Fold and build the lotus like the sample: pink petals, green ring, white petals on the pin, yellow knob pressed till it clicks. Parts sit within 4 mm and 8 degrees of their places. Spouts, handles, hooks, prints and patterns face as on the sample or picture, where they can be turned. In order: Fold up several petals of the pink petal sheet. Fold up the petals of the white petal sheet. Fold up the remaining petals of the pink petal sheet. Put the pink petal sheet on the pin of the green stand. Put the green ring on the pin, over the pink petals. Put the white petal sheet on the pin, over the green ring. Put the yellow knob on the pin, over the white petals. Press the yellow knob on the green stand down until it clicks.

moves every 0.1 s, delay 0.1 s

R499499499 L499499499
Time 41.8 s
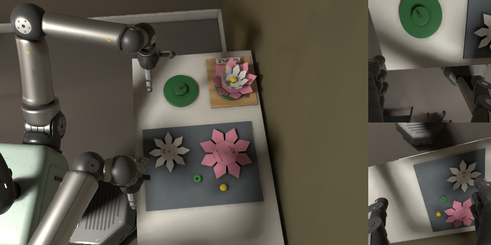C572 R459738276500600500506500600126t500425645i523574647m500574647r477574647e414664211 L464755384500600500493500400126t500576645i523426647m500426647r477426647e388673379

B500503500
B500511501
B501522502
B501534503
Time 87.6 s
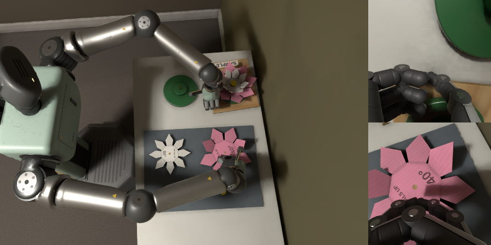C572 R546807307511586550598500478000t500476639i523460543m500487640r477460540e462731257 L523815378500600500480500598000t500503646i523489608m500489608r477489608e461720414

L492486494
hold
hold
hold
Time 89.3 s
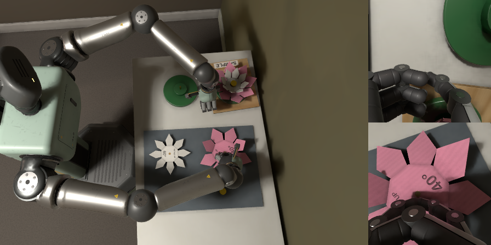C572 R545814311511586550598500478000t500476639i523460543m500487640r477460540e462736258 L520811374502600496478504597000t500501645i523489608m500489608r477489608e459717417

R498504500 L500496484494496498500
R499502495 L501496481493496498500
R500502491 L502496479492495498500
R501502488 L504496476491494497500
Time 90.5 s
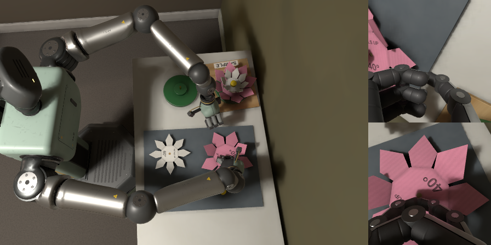C572 R545808310511586550598500478000t500476639i523460543m500487640r477460540e462732257 L525807348515593467461536585000t500501645i523489608m500489608r477489608e459725421

R496489514e502498509 L500499496498499499500
R496496509
hold
hold
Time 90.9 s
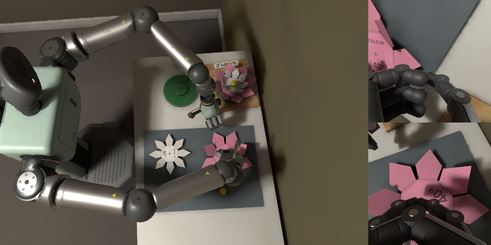C572 R545806313511586550598500478000t500476639i523460543m500487640r477460540e462731258 L526807347516593466461537584000t500501645i523489608m500489608r477489608e459726422

hold
R498501500 L499503498
R499505500 L500506497
R499509500 L500508497e503502493
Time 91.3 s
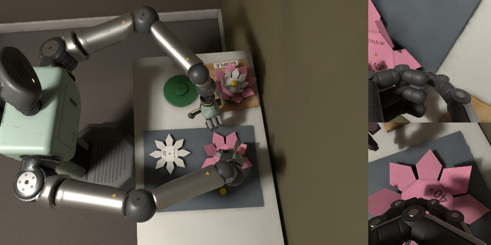C572 R545807313511586550598500478000t500476639i523460543m500487640r477460540e462732258 L526808347516593466461538584000t500501645i523489608m500489608r477489608e460727421

R498512500 L500507497
R498513500500500499500 L500507497
R499513500 L500507497
R499510500 L501507497
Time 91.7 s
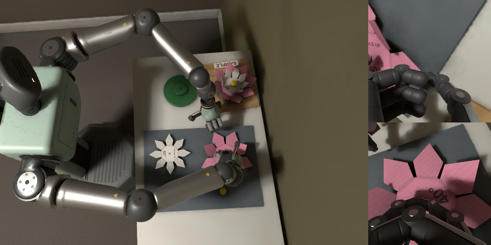C572 R545813313512586550598499478000t500476639i523460543m500487640r477460540e462735258 L526812345516593466461537584000t500501645i523489608m500489608r477489608e460728420

R498507500 L501508496
R498504500 L500508496
R498504500 L501507496
L503505494
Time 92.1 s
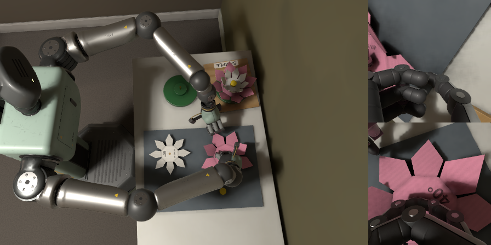C572 R545815313512585551598499478000t500476639i523460543m500487640r477460540e462736259 L527816344516593466461537584000t500501645i523489608m500489608r477489608e461730417

R498504500 L504502491
L504499489
L504496488
L504490489
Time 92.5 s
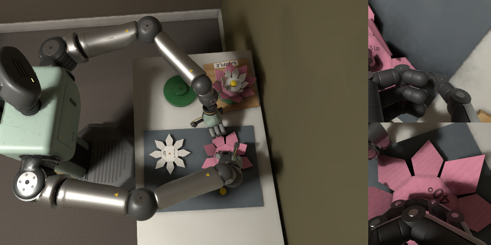C572 R545815313512585551598500478000t500476639i523460543m500487640r477460540e462736259 L529816340516593466461537584000t500501645i523489608m500489608r477489608e463730413

L504482489
L505479488
L505481487
L503488492
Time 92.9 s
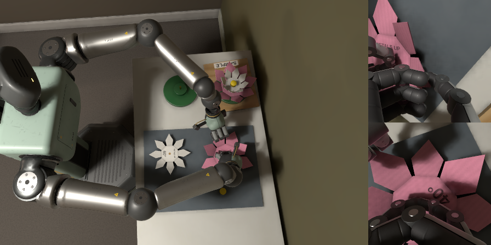C572 R545815313512585551598500478000t500476639i523460543m500487640r477460540e462736259 L531808334516593466461538584000t500501645i523489608m500489608r477489608e464727407

L499495499
L493497515499500498500
L491497527499500496500e492497535
L504501528498500493500
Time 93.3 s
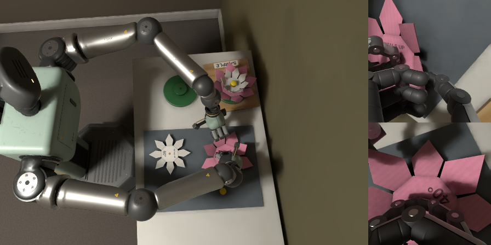C572 R545815313512585551598500478000t500476639i523460543m500487640r477460540e462736259 L530807339519592465462539584000t500501645i523489608m500489608r477489608e462726415

L520507520497501491500
L529513513497501490500
L533513508498501490500
L533513504498500490500
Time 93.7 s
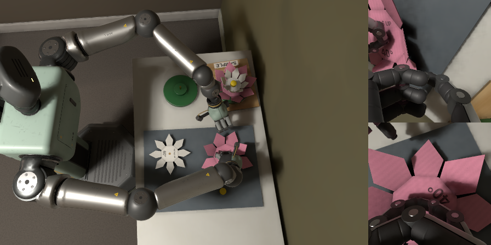C572 R545815313512585551598500478000t500476639i523460543m500487640r477460540e462736259 L541811346530587462469547583000t500501645i523489608m500489608r477489608e461731419

L531512500497500490500
L519511497498500493500
L506509495
L500504492
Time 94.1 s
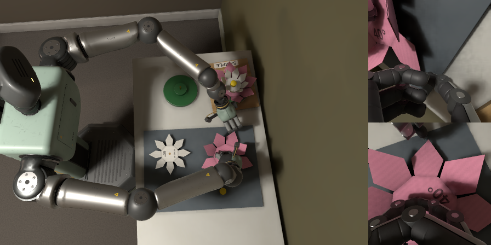C572 R545815313512585551598500478000t500476639i523460543m500487639r477460540e462736259 L550816345539583459474552581000t500501645i523489608m500489608r477489608e462736416

L500501490
L500499487
L499497486
L498489489e502493490
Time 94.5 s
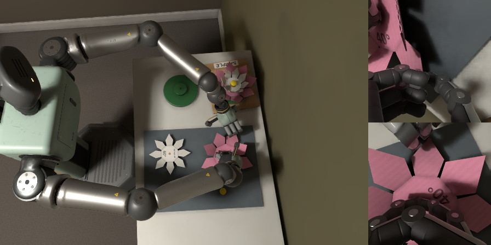C572 R545815313512585551598500478000t500476639i523460543m500487639r477460540e462736259 L550816339539583460474552581000t500501645i523489608m500489608r477489608e463737413

L498481492e501488493
L496479490
L494482487
L495489491
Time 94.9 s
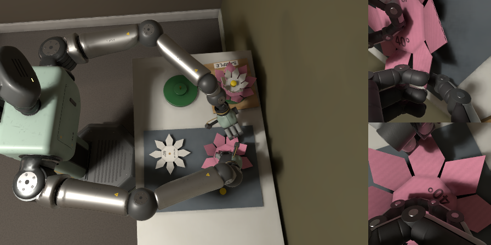C572 R545815313512585551598500478000t500476639i523460543m500487639r477460540e462736259 L549808335539583460474552581000t500501645i523489608m500489608r477489608e463732411

L499495498
L504497512
L508494524
L508484524
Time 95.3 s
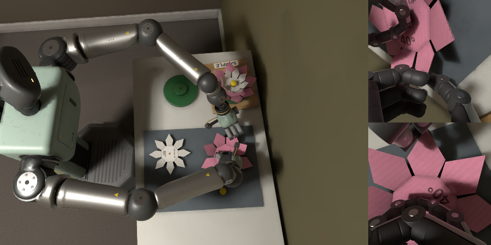C572 R545815313512585551598500478000t500476639i523460543m500487639r477460540e462736259 L551805341539583460474552581000t500501645i523489608m500489608r477489608e463731413

L505477516
L501483507
hold
hold
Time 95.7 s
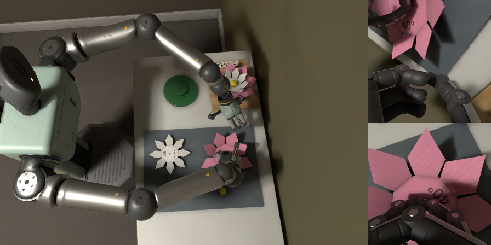C572 R545815313512585551598500478000t500476639i523460543m500487639r477460540e462736259 L552800344539583459474552581000t500501645i523489608m500489608r477489608e462728415

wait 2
L500497499498498501500
L500495498495496503500
L500493496492492506500
L500492493488487509500
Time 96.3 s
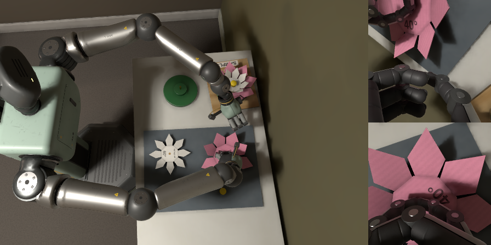C572 R545815313512585551598500478000t500476639i523460543m500487639r477460540e462736259 L552798343538582456466556576000t500501645i523489608m500489608r477489608e462729415

L501491489484483512500
L502493486481480513500e502514498
L502496482480479514500e502515497
L502499481479479514500
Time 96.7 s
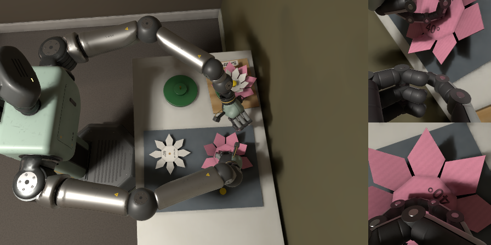C572 R545815313512586551598500478000t500476639i523460543m500487639r477460540e462736259 L553795338536577447441563550000t500501645i523489608m500489608r477489608e462734415

L502501479479478515500
L503501479479478515500
L501502478479478514500
L501502480480479514500
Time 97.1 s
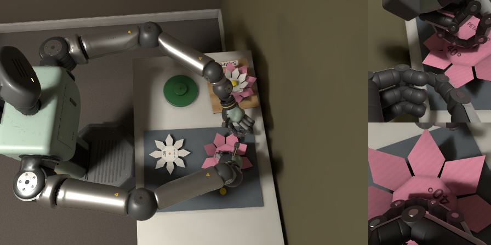C572 R545815313512585551598500478000t500476639i523460543m500486639r477460540e462736259 L555796327540566436416554502000t500501645i523489608m500489608r477489608e462745415

L501501483483482512500
L501500485486485510500
L501500489490489507500
L500500494493494504500
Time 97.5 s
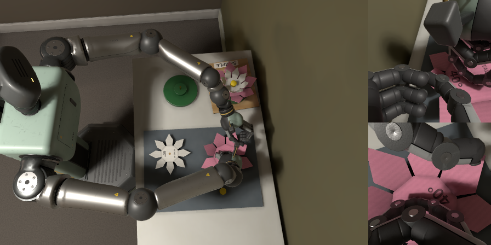C572 R545815313512585551598500478000t500476639i523460543m500486639r477460540e462736259 L556796322545559433411538474000t500501645i523489608m500489608r477489608e462753414

L499500497497497501500
L499499499499499500500
L499499500
hold
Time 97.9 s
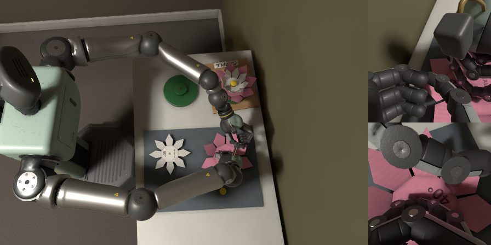C572 R545815313512585551598500478000t500476639i523460543m500486639r477460540e462736259 L556796320546557432412535469000t500501645i523489608m500489608r477489608e462754414

L499501500
L499506500
L499511500
L499514500
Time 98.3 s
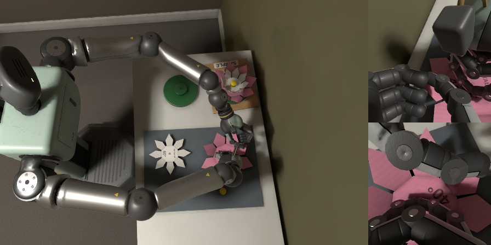C572 R545815313512585551598500478000t500476639i523460543m500486639r477460540e462736259 L556799320546557432412535469000t500501645i523489608m500489608r477489608e461756414

L500514500
L504510503
L509506505
L509504504
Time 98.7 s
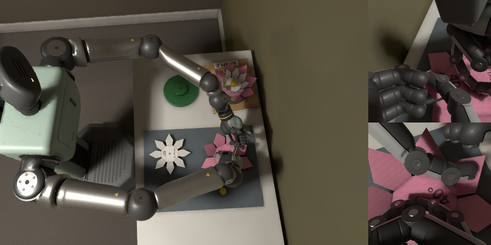C572 R545815313512585551598500478000t500476639i523460543m500486639r477460540e462736259 L558803322546557432412535469000t500501645i523489608m500489608r477489608e461757412

L506503503
L505503503
L505503502
L502501501
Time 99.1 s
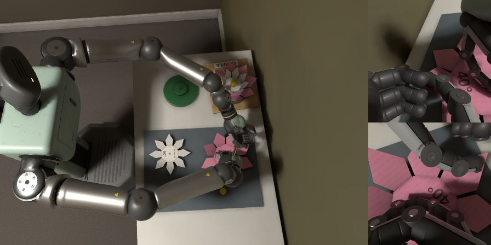C572 R545815313512585551598500478000t500476639i523460543m500486639r477460540e462736259 L561805323546557432412535470000t500501645i523489608m500489608r477489608e462757410

L500499501
L498492500e501493500
L496485499
L495481498
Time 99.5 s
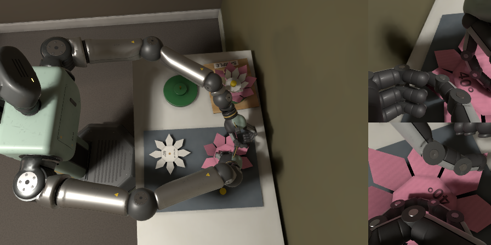C572 R545815313512585551598500478000t500476639i523460543m500486639r477460540e462736259 L561802323546557432412535469000t500501645i523489608m500489608r477489608e462755411

L494483498
L496488499
hold
hold
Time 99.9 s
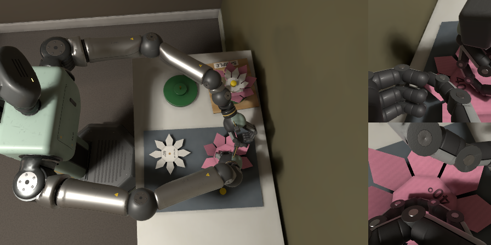C572 R545815313512585551598500478000t500476639i523460543m500486639r477460540e462736259 L559797322546557432412535469000t500501645i523489608m500489608r477489608e462753412

hold
R498502500 L493500501501502499500
R497499499 L486500502502504498500
R492496497 L475501504504508497500
R487493494501500499500 L464501505506512496500
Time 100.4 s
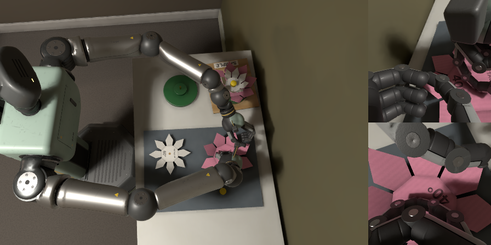C572 R544814313511586550598500478000t500476639i523460543m500486639r477460540e462735257 L554798323543558431411539476000t500501645i523489608m500489608r477489608e461754417

R480490488502500497500t500519497m500515382 L451501507507516494500e490495531
R472489484502499497500 L444501508508518493500e489494532
R464491479503498496500 L442501508509519493500
R460494477503498496500t500519497 L442502508509520494500
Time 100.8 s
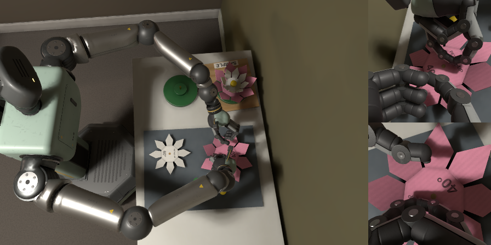C572 R533811307515583553598496479000t500475639i523460543m500486639r477460540e455734236 L531799326532563429413549503000t500501645i523489608m500489608r477489608e455752431

R456496477504498496500e468504447 L441503508509520494500
R454496482504498496500e466505454 L441503508509520493500
R453496489504498496500e467506459 L441503508509520493500
R454496498504498496500t500520497e469506469 L442502508509520494500
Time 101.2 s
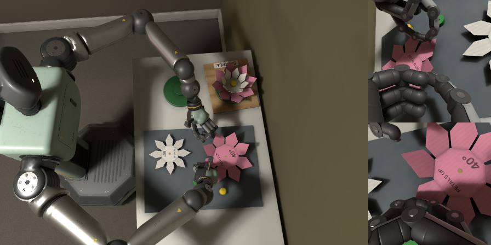C572 R514809299519579558598490481000t500475640i523460543m500486638r477460540e439737214 L506801329519570431424555534000t500501645i523489608m500489608r477489608e450749442

R453497507504498496500e472506474 L442502508509520494500e493488512
R453497514504497496500t500525494e476506480 L443503508509520494500
R455496519504497496500t500520495 L444504508509520493500
R458497520504498496500t500520494m500533428 L446508508508519494500
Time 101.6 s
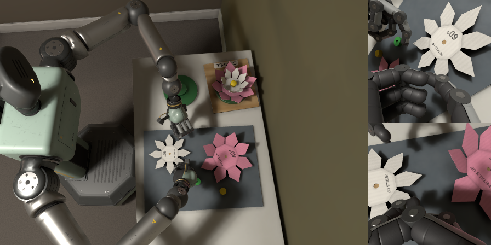C572 R497808303522575562598486483000t500478640i523460543m500469593r477460540e428739204 L484802332508576436441555559000t500501645i523489608m500489608r477489608e446744447

R464497518503499497500 L455509506507516495500
R471498514502499498500t500517495m500530431 L463509505506513496500
R481498510502499498500t500513496m500526434 L474508503505509497500
R488499507m500521449 L484506502503506498500
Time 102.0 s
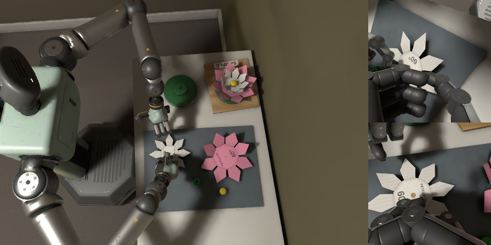C572 R482807310524571566597482484000t500491636i523460543m500485556r477460540e423741201 L465807335501583444461552576000t500501645i523489608m500489608r477489608e446744448

R493499503t500507497m500518466 L492503501
Rt500506499m500518467
Rt500506497
Rt500506498
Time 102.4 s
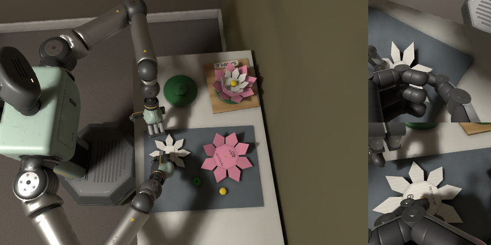C572 R481807311524571566597482484000t500491635i523460543m500485556r477460540e423741201 L463808335500583444463552577000t500501645i523489608m500489608r477489608e446744448

hold
hold
R500500501
R501500501
Rm500518468
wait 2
